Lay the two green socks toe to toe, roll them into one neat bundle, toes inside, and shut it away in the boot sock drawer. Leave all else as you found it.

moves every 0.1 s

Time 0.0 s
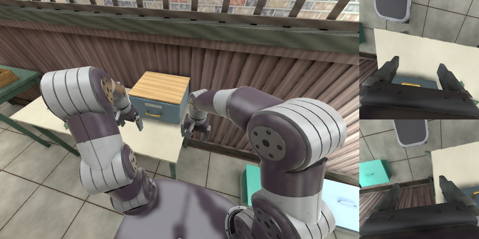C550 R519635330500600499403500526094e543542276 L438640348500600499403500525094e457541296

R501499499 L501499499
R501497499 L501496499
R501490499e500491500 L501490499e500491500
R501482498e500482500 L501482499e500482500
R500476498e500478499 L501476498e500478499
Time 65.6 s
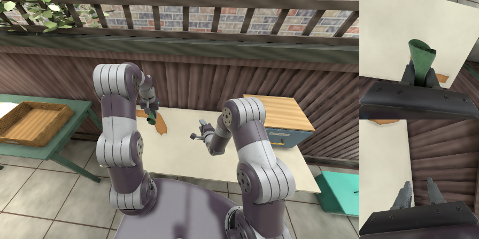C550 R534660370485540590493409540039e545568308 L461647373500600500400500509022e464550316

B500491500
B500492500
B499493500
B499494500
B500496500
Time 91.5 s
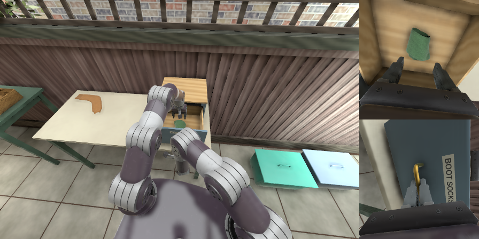C550 R498693358487541590503409541010e507601303 L499679402502599514400500510072e484583340

L499448499503500499500
L499445499505500500500
L498446499506500500500
L494452494504500499500
R498500502 L486460487
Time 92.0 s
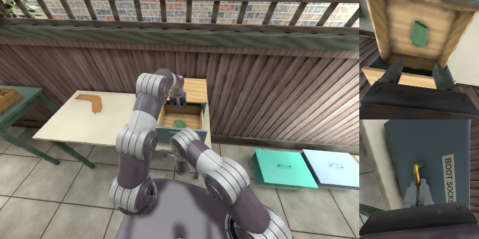C550 R498693358487541590503409541010e507601303 L498654401503597522400501510072e481564329

R500500521 L472474479496500501500
R503500544 L460488472493500501500
R504500556 L455496471492500501500
R504500556 L454499472493500501500
R504500554 L459499475494499501500
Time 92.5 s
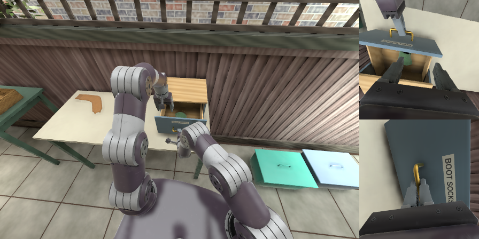C550 R500694383487541590503409542010e516603312 L476646386502599512400501510072e470553321

R504499553 L467500479495499501500
R505499554 L481500487497500501500
R505499553
R504499543
R503499533
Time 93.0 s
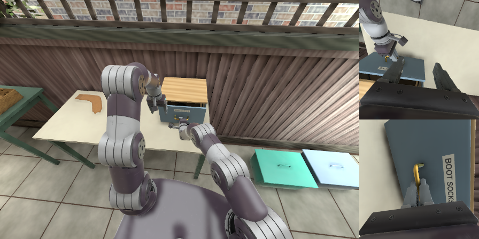C550 R503694408487542590503409542010e525613319 L469646381502600509400501509072e467551318

R503499527
R503499522
R502498513
hold
hold
hold
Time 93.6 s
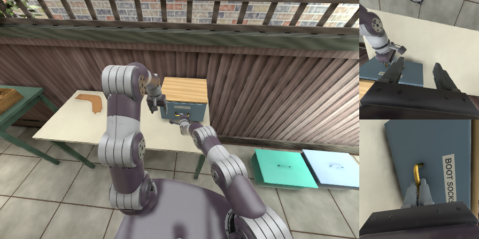C550 R504694417487541590503409542010e528619321 L469646381501600509400501509072e467551318

hold
L502499500
hold
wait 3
R501498502501500501528
hold
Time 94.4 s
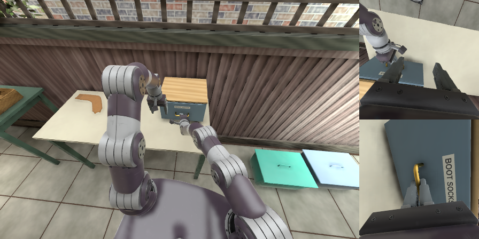C550 R504694417487541590503409542010e528619321 L470646381501600509400501509072e467551318

hold
hold
hold
R501494488
R503488473
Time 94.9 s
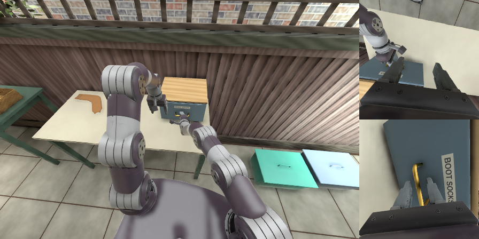C550 R504693416486541590504409541038e528617320 L470646381501600509400501509072e467551317

R504485460
R503485451e492460494 Le500502501
R502487450
R501490455
R501494469 L501500499
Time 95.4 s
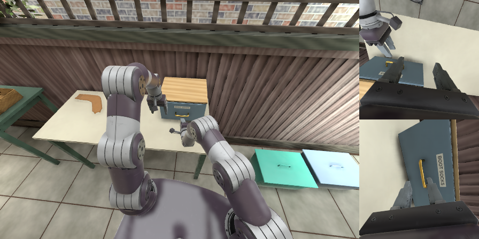C550 R505686392486541590504409541038e524598316 L470646381502600509400501509072e467552317

R501498486
hold
hold
hold
hold
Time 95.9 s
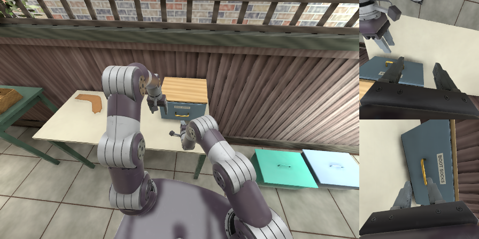C550 R506686388486541590504409541038e523597315 L470646381501600509400501509072e467552317

hold
hold
hold
hold
hold
